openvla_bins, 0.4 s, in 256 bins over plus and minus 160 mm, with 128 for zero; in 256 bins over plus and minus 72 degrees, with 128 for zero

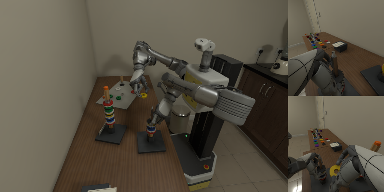R 0 -7 826, 39 90 20, -60 41 -68, 22, tips 15 24 123, 17 77 124, 7 49 67, -11 47 60. L 40 135 802, -50 68 53, 21 -50 84, 33, tips 14 -17 124, 16 -84 125, 7 -47 80, -11 -44 71. Base. Camera 710, 2 -85 -52

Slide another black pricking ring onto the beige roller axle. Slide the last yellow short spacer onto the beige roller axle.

139 149 87 128 128 128 17 128 133 127 129 125 127 128 128 128 128 128 128 161 126 96 128 128 128 81 128 128 128 128 128 128 128 128 128 128 128 128 128 128 128
